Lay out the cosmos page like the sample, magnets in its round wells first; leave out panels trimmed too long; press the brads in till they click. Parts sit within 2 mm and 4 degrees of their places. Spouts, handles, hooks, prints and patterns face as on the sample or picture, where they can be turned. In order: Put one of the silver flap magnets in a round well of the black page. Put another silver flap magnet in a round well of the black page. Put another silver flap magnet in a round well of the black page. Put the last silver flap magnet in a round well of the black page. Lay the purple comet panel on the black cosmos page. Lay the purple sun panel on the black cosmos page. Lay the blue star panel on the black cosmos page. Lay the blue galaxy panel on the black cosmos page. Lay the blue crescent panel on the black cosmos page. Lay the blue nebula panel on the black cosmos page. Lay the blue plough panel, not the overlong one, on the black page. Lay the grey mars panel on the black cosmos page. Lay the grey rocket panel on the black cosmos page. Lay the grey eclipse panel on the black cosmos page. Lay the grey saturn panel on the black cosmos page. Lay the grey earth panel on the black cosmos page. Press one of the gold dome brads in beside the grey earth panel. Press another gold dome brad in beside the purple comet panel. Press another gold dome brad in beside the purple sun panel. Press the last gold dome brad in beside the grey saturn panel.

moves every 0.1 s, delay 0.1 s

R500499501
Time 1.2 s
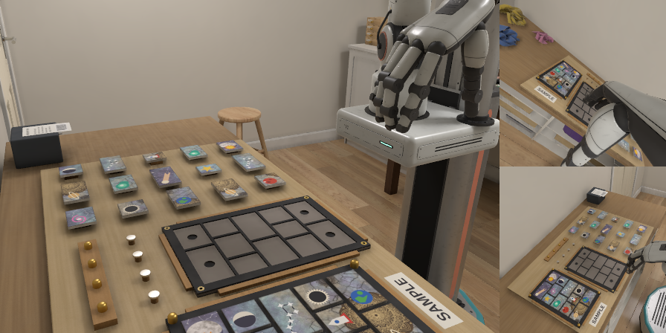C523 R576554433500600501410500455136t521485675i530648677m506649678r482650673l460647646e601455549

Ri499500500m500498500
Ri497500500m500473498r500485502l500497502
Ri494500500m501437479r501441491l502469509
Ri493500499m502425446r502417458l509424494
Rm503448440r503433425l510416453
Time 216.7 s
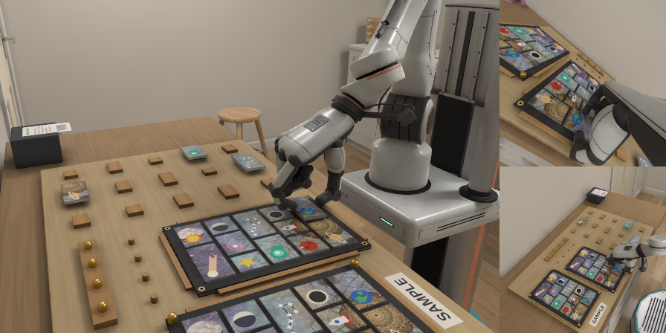C523 R525604444492600500409493459026t524533655i524596657m509563593r486559582l469558575e606496541

R502502500
R503501500t499504499i500496498
Rt500501500i500499500
Rt500499500i500501500
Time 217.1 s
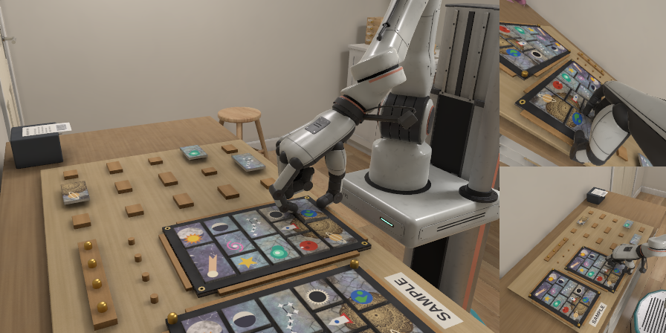C523 R526605444492600500409493459026t523533655i524596657m509563593r486559582l469558575e605496541

Rt500498500
Rt500497500i500502500
Ri500504500m500499503r500499502l500499502
Rt500500499m500499507r500500505l501498505
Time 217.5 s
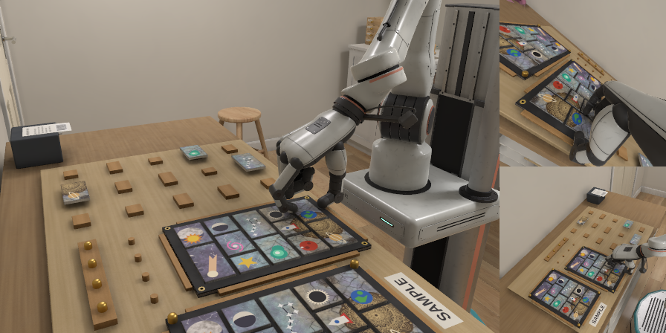C523 R526605444492600500409493459029t523531655i524598657m509563593r486559582l469558575e605496541

Rt500502500i499502500m500500508r500500505l500499504
Rt500502500m500500507r500500505l500501504
Rm500500505l500500502
Rr500500503l500500502
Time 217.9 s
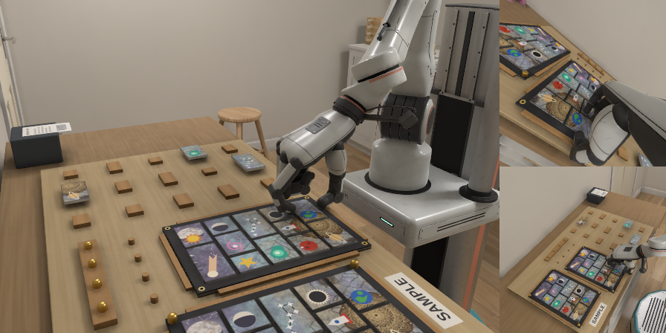C523 R526605444492600500409493459028t523532655i523601657m509562603r486559589l469557580e605496541

Rm500500502r500500503l500500502
Rl501500502
R500499500r500499502
R500495500l501499501
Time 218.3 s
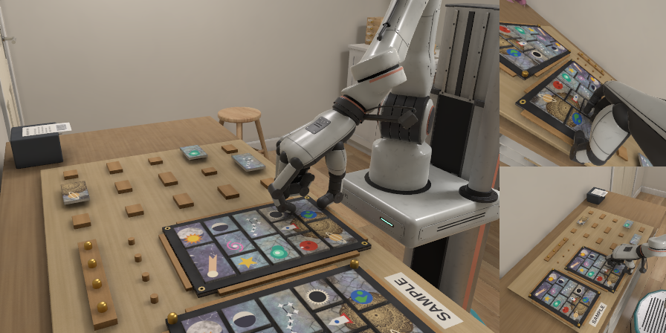C523 R526605444492600500409493459028t523532655i523601657m509562605r486559592l469557583e605496541

R499489500t500505500i500498500r500499501l501498502
R492481499t501511500i501493500
R483476496t501513500i502488500
R469479491t501510500i502488500
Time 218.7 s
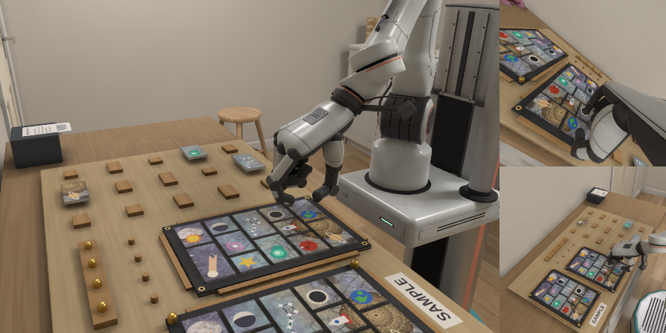C523 R523599443492600500409493459018t524540655i524596657m509562605r486557594l470555585e606496542

R458486487i500494500
R452494486500500499500t500493499i500499499
R450497486t500496498i501497498m500500498r500500498l500501498
R451499486499500500500t499500500i500498500m499500500r499500500l500501500
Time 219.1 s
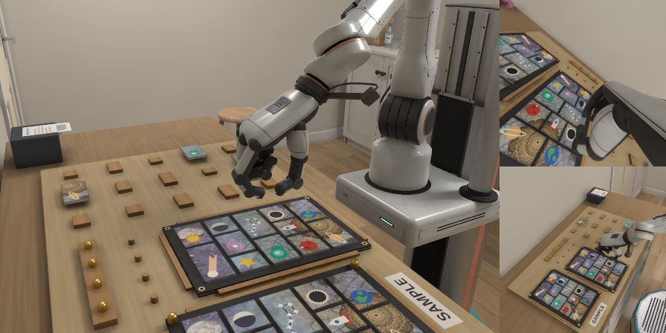C523 R505594437494600501409495459011t525543655i525588656m509562605r486557594l470555585e600495531

R451499486499500500500t500506501r500500501
R450499486t500504500i500499500m500500501r500499500l501500500
R451499486499500500500t500502500i500499500m500500501r500500501l500499500
R451499486t500500499r500500499
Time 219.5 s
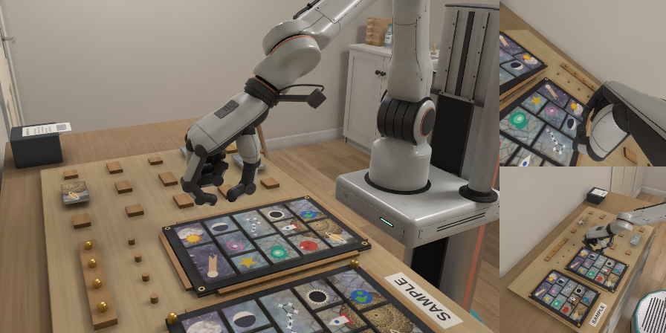C523 R484594431496600500409497458006t524547655i525586656m509562605r486557593l470556584e587496518

R450500486t500502499i500497499m500500496r500501497l500500497
R452499485500501501500t500500499i500499500m500501500r499500500l501500500
R451499486500501500500t500501501i500501500m500500502r500500502
R451499485499500500500t500500501m500500503r500500502
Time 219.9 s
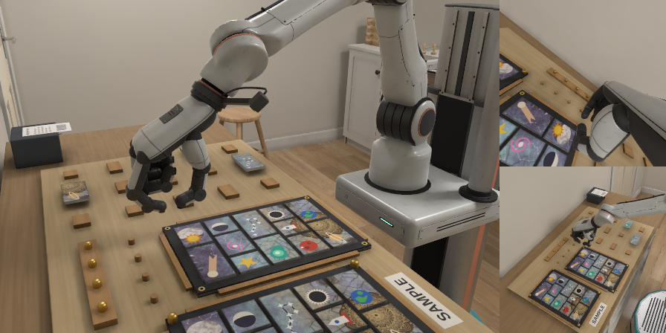C523 R463594424498600501409499458004t524548654i525585656m509562604r486557593l470555584e571502506

R451500486
R455499487499500501500
R460500489499501500500
R468501490
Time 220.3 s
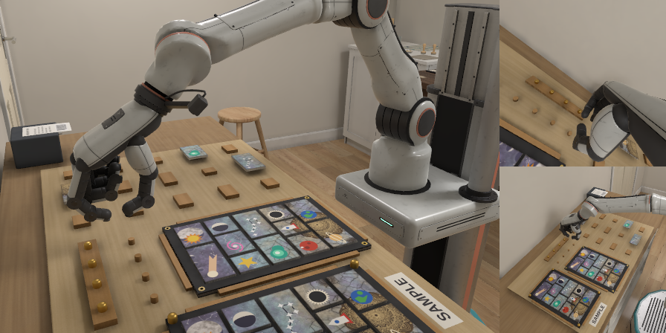C523 R442594418500600501409500458005t525548655i525586657m509562605r486557594l470555585e555513497

R475504493499500501500
R484505495
R491506497
R496504499
